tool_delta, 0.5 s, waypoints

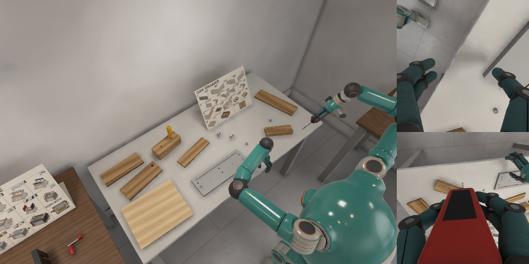R 631 1068 891, -34 94 8, -76 -22 -61, 35, tips 0 -27 144, 12 25 146, -12 26 146. L 335 1336 739, -1 100 -1, -92 0 40, 92, tips 0 57 146, 12 -52 147, -12 -51 147. Base. Camera 1403, -1 80 60, 100 2 0

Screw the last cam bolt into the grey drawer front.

R499501500501500500485t500543476i500464482m500465485 L484551515500499430465t500485496i500523483m500523484 B500500500
